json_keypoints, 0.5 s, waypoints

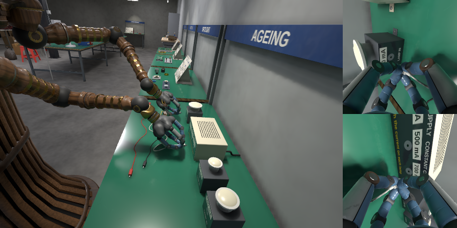R 747 -171 69, 69 -31 -65, 13 -83 53, 6, tips 0 -17 176, 7 -3 170, -2 8 171, -17 4 176. L 842 164 69, 75 -10 -65, -55 -65 -53, 5, tips 0 17 176, 6 3 171, -2 -8 172, -17 -5 177. Camera 468 -770 586, 29 83 -48, 95 -29 8
{"right": {"points": [664.8, -133.6, 147.6, 745.7, -160.3, 62.1, 749.1, -181.8, 75.9], "thumb": [0.0, -17.1, 175.7], "index": [6.8, -3.3, 169.9], "middle": [-2.2, 8.3, 171.0], "ring": [-17.1, 4.2, 175.8]}, "left": {"points": [752.1, 175.3, 147.5, 835.4, 155.7, 62.5, 849.2, 172.0, 76.0], "thumb": [0.0, 16.5, 176.4], "index": [6.3, 3.2, 171.0], "middle": [-2.2, -8.4, 171.9], "ring": [-17.1, -4.9, 176.7]}}

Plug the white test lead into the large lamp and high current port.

{"right": {"points": [691.0, -139.8, 142.8, 772.3, -168.8, 58.8, 774.9, -185.5, 69.5], "thumb": [0.0, -1.1, 165.7], "index": [-0.8, -0.2, 164.6], "middle": [0.0, -1.7, 164.7], "ring": [0.6, -10.3, 164.4]}, "left": {"points": [776.9, 164.6, 141.7, 862.6, 147.5, 58.9, 873.3, 160.5, 69.7], "thumb": [1.0, -2.5, 164.4], "index": [-4.0, 0.1, 164.5], "middle": [0.2, 3.4, 164.3], "ring": [0.9, 9.1, 164.7]}}
